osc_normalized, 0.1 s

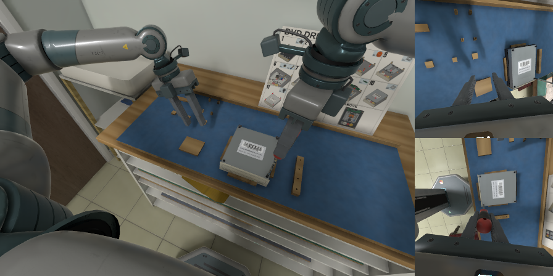R 412 -30 195, 1 -1 -100, 96 -28 1, 32. L 506 238 79, -1 -40 -92, -2 -92 40, 50. Camera 125 31 509, 59 25 -77, 39 -92 0

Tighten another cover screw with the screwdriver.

[0.000, 0.000, 0.000, -0.001, -0.001, -0.340, 0.64, 0.000, 0.000, 0.000, 0.000, 0.000, 0.000, 0.22]
